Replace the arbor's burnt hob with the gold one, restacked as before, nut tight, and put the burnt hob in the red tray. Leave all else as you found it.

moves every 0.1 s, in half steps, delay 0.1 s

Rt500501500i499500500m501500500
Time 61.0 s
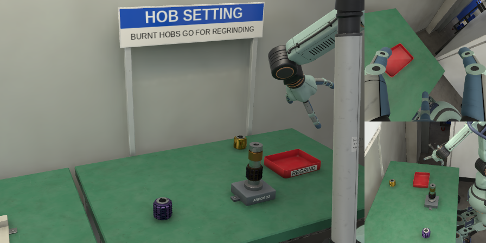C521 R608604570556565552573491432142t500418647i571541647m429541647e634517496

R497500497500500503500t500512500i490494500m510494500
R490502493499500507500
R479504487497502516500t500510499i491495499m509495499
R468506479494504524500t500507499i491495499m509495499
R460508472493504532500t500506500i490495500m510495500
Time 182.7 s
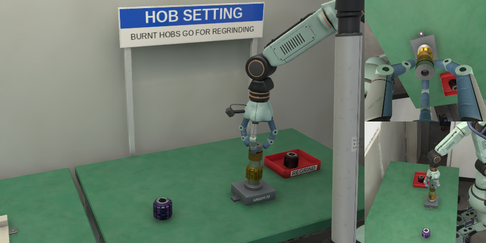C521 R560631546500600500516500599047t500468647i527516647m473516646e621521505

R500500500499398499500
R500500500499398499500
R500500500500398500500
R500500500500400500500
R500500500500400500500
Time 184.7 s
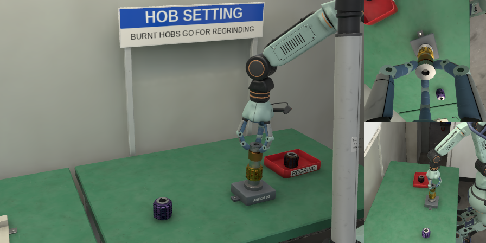C521 R560631546500600500457500410036t500474646i523513646m478513646e621521505

R500500500500548500500t500526487m530482481
R500500500499576499500t500526486i468481479m531482480
R500500500500598500500t500527486i467481478m531482479
R500500500500610500500t500529485i465479476m533481477
R500498500500612500500t500531482i462478471m536479472
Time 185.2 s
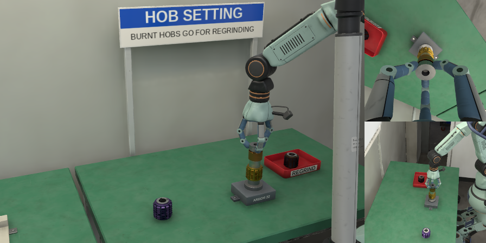C521 R560631546500600500412500453034t500475646i522513646m478513646e621521505

R499498499500612500500t500534479i459476467m539477468
R499498499500610500500
R500498500500608500500i460476467
R499498501500612500500
R499498501501610501500
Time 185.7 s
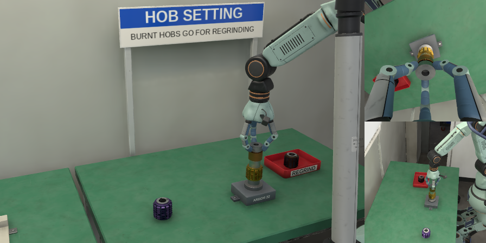C521 R560631546501600500415501553034t500476646i522513646m478512645e621521506

R499498501501612501500
R499498501500610500500
R499498501500606500500
R499498501500592500500
R496498502501572501500i457480467m535474469
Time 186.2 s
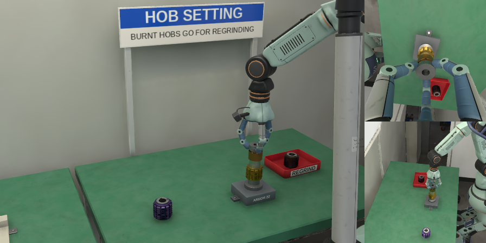C521 R560631546501600500499500600034t500475646i526509646m482516645e621521506

R493498502501546501500i454483467m532472471
R496498502500526500500
R497498503500516500500
R497498503500514500500i458478467m537475469
R499498501501514501500
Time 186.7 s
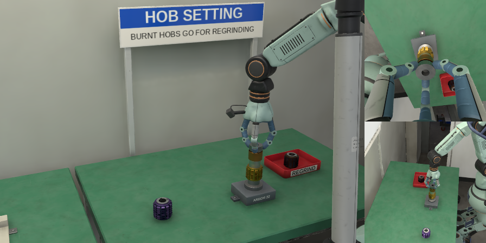C521 R560631546500600500532500595034t500476646i523512646m479513645e621521506

R499498501501516501500
R497498503500524500500
R497498503500534500500
R497498503500538500500
R497498503500538500500
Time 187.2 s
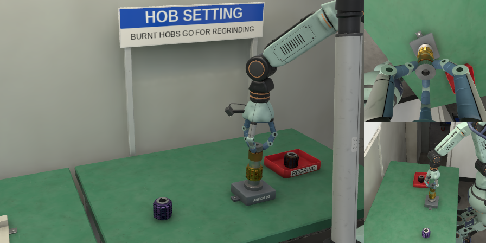C521 R560631546500600500552500585034t500475646i523511646m480514645e621521505

R497498503500530500500i456480467m535473469
R497498503500520500500
R497498503500514500500
R497498503501514501500
R497498503501516501500i456482467m534472469
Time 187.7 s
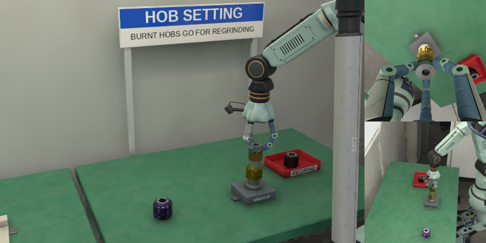C521 R560632546500600500569500572034t500476646i524511646m480514645e621521505

R497498503500516500500
R497498503500516500500
R499498504500516500500
R500500500500498500500
Rt501534480i455483467m533470469
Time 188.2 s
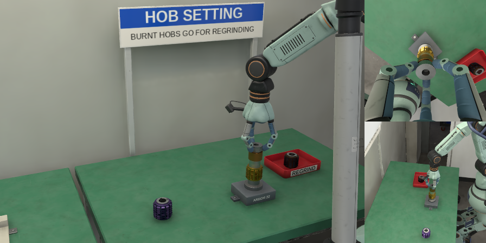C521 R560632546500600500576500565034t500476646i524511646m481514645e621521505

hold
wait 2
R500500500500500500500t501528485i462483475m531476476
R500498500500496500500t500511496i483494494m512489494
Rt500499500i501500500m499500500
R500496500
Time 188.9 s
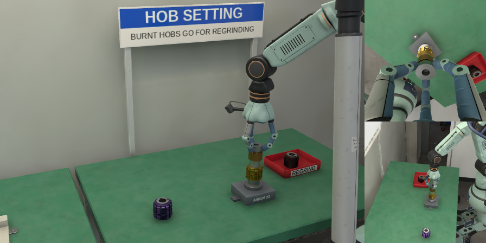C521 R560631546500600500571500570035t500475646i524512647m479514646e621521505

R500486500t500498500i502501500m498501500
R499474501t500496500i503502500m496502500
R501458499t500489500i508506500m490505500
R505448497i507506500m490504500
R508456494503500503500i504504500
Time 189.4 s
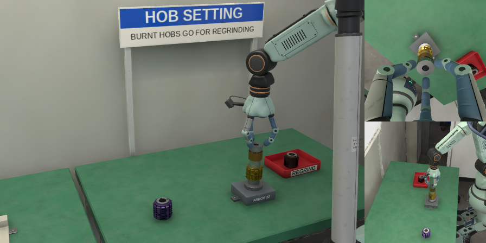C521 R560624546500600500572500570051t500466646i530516647m472518646e625520502

R511472491505500507500m497501500
R520480480511502512500m499500500
R532478473515502519500
R542474465520502523500
R546470461521502524500
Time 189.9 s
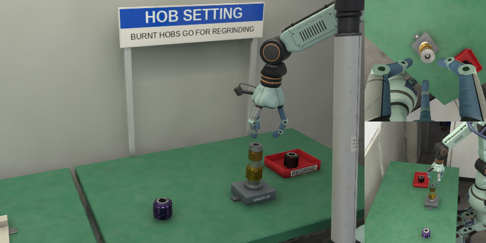C521 R564617542490599508572502569060t500462646i533519647m467519646e636517494

R544472459520502523500
R539476465518502522500
R527484476514502515500
R516490485506502508500
R507496495502500504500
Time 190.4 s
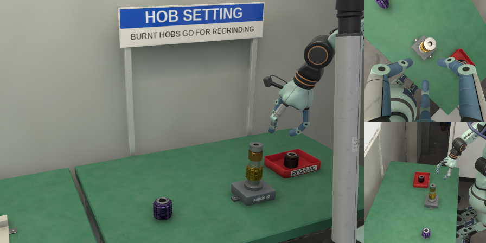C521 R575610533471592526573504568060t500462646i533519647m467519646e663519477

R501500499
hold
R500500500
hold
hold
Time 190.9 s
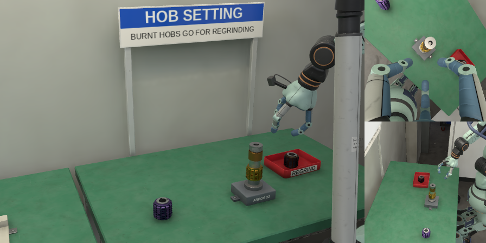C521 R576609532469591526573505568060t500462646i533519647m467519646e665520475

hold
hold
hold
hold
hold
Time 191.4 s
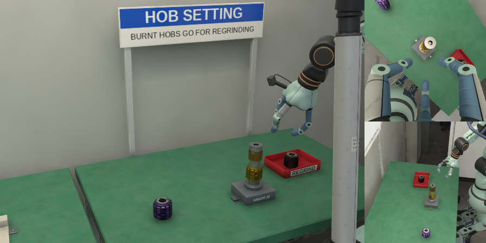C521 R576609532469591526573505568060t500462646i533519647m467519646e665520475

done
